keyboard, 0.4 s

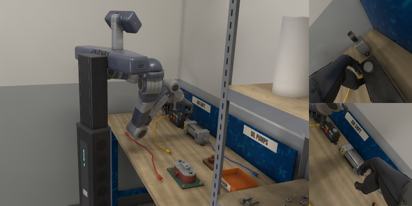R 182 567 1680, 0 100 0, 76 0 65, 26, tips 15 27 124, 24 68 125, 7 68 125, -10 40 66, -21 39 60. L 124 690 2095, 1 100 1, 35 0 -94, 12, tips 13 -30 125, 24 -56 126, 6 -57 125, -10 -43 56, -22 -42 51. Base. Camera 745, 1 28 96, 100 -3 0

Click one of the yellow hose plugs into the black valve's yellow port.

R> x1 L> a4 s3 e1 z17 thumb 1 6 0 index 0 -13 -1 middle 0 -9 0 ring 0 3 4 little 0 1 2
